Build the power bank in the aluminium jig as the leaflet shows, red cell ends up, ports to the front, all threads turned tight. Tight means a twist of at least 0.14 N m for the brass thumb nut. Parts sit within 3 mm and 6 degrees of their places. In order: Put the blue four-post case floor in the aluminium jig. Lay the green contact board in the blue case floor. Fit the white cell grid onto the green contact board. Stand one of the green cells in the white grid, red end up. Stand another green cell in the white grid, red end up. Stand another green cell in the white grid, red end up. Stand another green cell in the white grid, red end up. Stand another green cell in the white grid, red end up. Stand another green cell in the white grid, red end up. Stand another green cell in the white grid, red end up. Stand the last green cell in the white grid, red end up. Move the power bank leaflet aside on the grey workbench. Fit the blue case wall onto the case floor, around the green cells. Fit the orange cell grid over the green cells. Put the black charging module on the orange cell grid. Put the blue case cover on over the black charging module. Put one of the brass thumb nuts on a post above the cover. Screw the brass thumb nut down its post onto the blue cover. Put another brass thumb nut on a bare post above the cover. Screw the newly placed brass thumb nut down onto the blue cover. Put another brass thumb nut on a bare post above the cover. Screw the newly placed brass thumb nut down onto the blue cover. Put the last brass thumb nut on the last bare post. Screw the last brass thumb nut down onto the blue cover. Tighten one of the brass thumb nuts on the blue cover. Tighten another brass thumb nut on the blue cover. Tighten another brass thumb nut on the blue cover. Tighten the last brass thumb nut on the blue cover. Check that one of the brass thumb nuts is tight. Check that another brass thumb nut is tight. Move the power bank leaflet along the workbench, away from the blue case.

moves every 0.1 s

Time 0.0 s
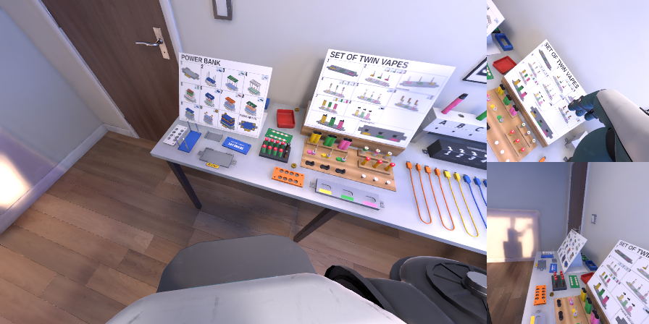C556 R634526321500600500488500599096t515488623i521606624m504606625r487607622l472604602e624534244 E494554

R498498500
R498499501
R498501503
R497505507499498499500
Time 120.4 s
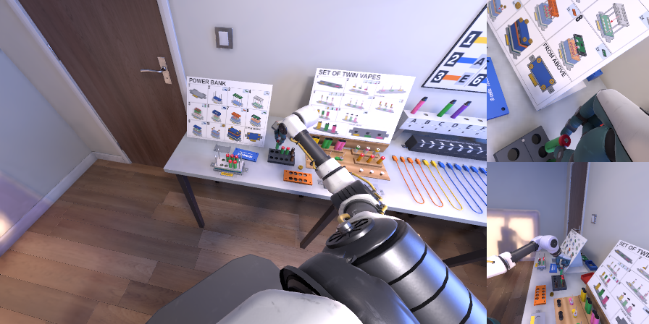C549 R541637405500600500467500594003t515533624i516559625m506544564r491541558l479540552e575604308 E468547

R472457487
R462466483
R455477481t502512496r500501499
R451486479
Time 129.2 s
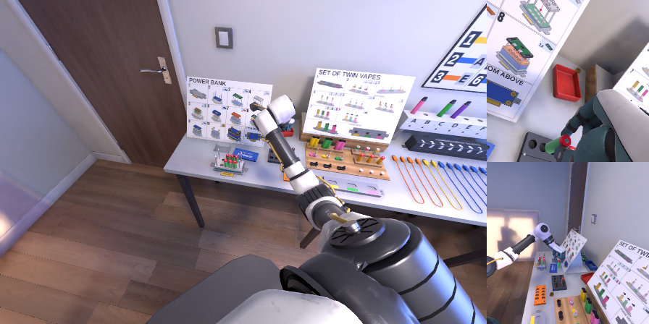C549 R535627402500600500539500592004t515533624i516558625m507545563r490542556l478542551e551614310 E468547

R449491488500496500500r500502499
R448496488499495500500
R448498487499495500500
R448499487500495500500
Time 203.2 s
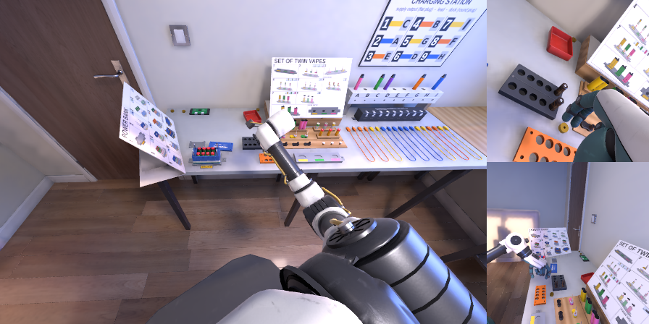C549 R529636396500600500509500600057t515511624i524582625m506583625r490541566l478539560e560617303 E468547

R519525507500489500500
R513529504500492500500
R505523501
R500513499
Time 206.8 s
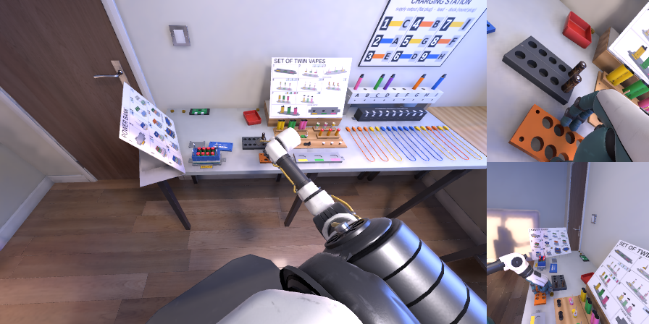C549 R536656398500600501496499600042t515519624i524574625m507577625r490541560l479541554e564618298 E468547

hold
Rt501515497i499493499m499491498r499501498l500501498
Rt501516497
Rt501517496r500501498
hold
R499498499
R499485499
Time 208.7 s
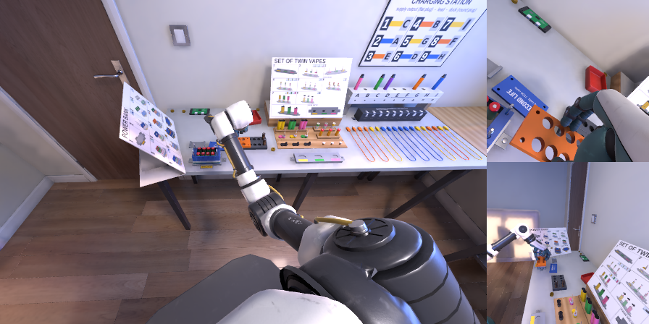C549 R492629396500600500495500600041t514519624i523574625m506577626r490543557l478542552e519618305 E468547

R444498496501499500500
R445498496
R447499495
R457502496
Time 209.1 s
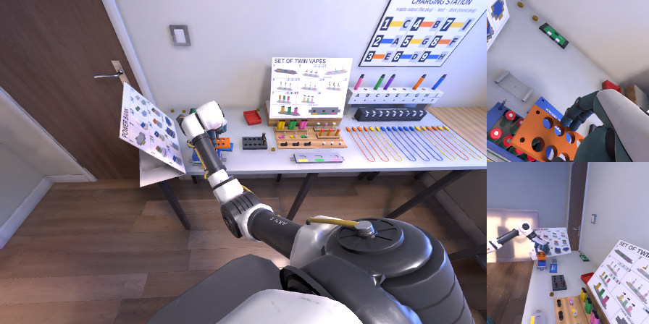C549 R468629394500600501495499600041t514519624i523574625m506577626r490543557l478542552e500612303 E468547

R470505497
R484503498
hold
hold
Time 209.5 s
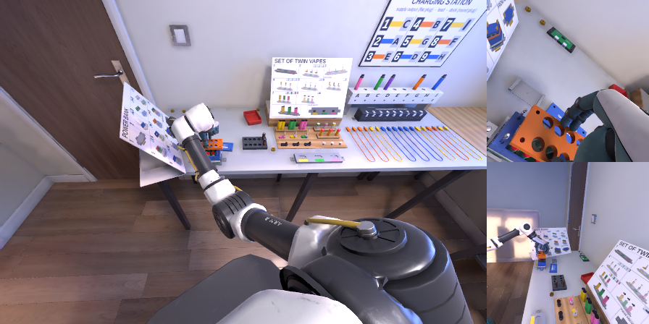C549 R462631394500600501495499600041t514519624i523574625m506577626r490543557l478542552e495610301 E468547

hold
hold
hold
R497499499
R495499498
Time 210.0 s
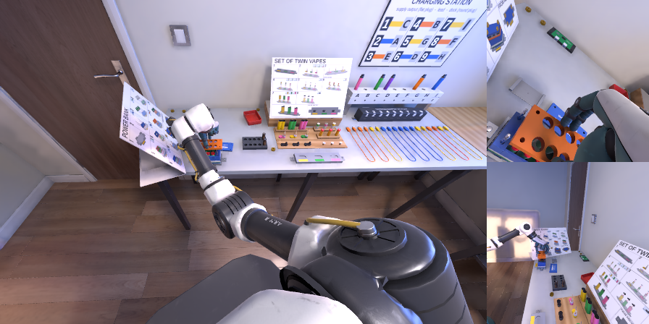C549 R461631394500600501495499600041t514519624i523574625m506577626r490543557l478542552e495610301 E468547

R494498498501501499500
R494498498
R494498499
R494499499500501500500
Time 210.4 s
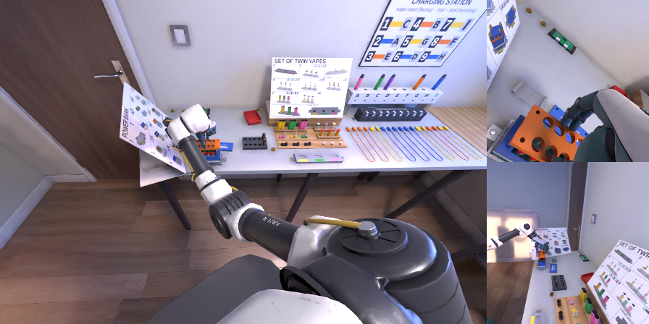C549 R459631394501600502496499600041t514519624i523574625m506577626r490543557l478542552e493609301 E468547

hold
R498499498
hold
R499499498
R500500499
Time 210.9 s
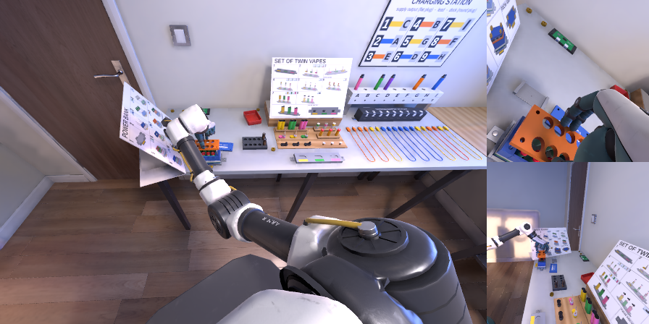C549 R458632394501600501496499600041t514519624i523574625m506577626r490543557l478542552e493609301 E468547

R500501499
R500501499
R500501498
R500500498
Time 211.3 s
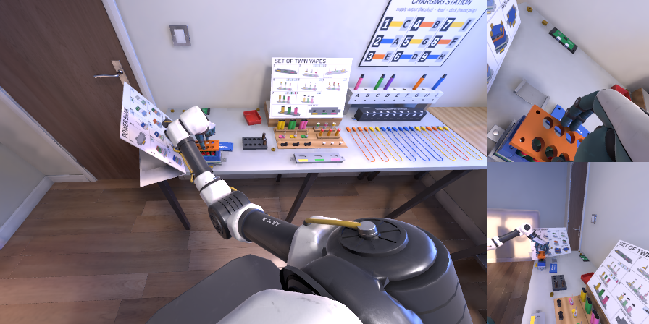C549 R458633394501600501496499600041t514520624i523574625m506577626r490543557l478542552e493609301 E468547

hold
hold
R500499499
R500501499
R500503499
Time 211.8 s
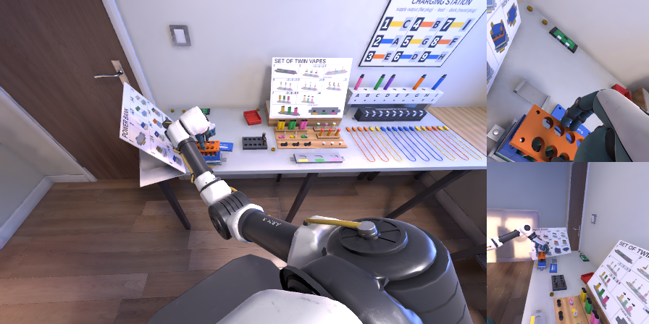C549 R458634394501600501496499600041t514520624i523574625m506577626r490543557l478542552e493609301 E468547

R500503498
R500501498
hold
R500498499
R499499500
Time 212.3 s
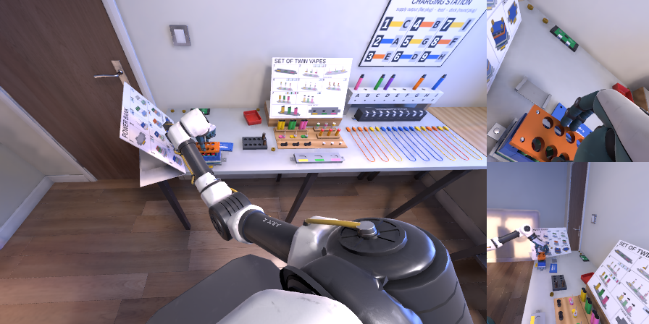C549 R458635394501600501496499600041t514520624i523574625m506577626r490543557l478542552e493610300 E468547

hold
R499499499
R499499498
hold
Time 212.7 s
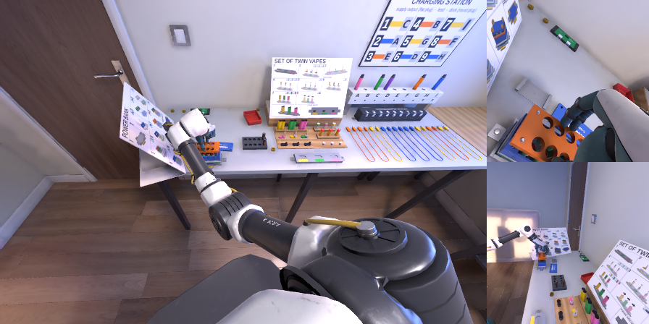C549 R458635394501600501496499600041t514520624i523574625m506577626r490543557l478542552e493609300 E468547

R500499498
hold
R501499499
hold
R500499499
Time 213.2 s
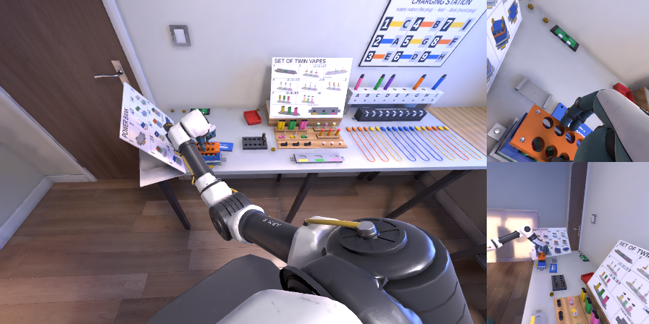C549 R458636394501600501496499600041t514520624i523574625m506577626r490543557l478542552e494610300 E468547

R499500499
R500502499
R500503498
R500504498
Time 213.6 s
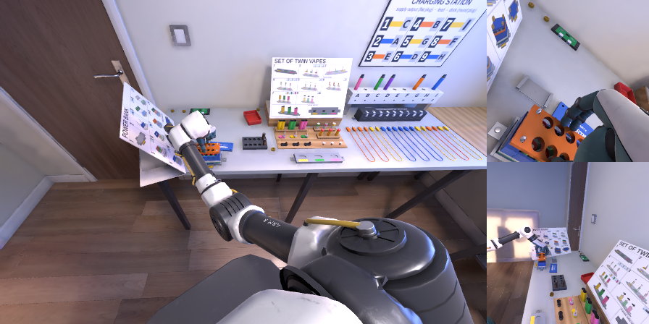C549 R458637394501600501496499600041t514520624i523574625m506577626r490543557l478542552e494610300 E468547

R500504498
R500504499
R500504499
R500505499
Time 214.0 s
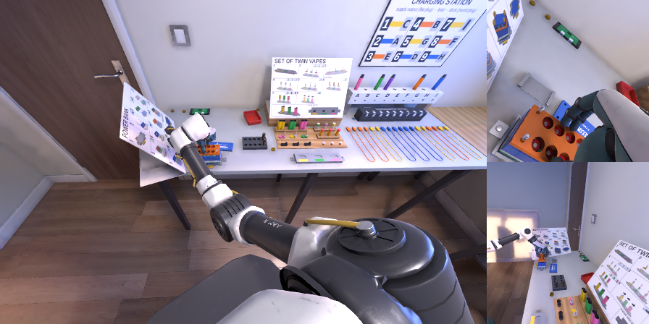C549 R458640394501600501496499600041t514520624i523574625m506577626r490543557l478542552e494611300 E468547

R500504498
R500503498
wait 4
Rt502515497i500494499m500491498
Rt501505500i500501500m500498499r500499502l501499502
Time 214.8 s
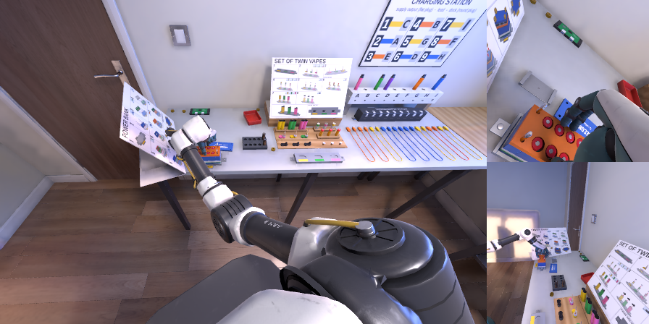C549 R458641394501600501496499600041t514520624i523574625m506577626r490543557l478542552e494611299 E468547

Rt501493500i500508500m500506499r500498506l500499503
Rt501489500i500511500m500508500r500498508l501498506
Rt501487500m500508500
Rt500489500r500499503l500499504
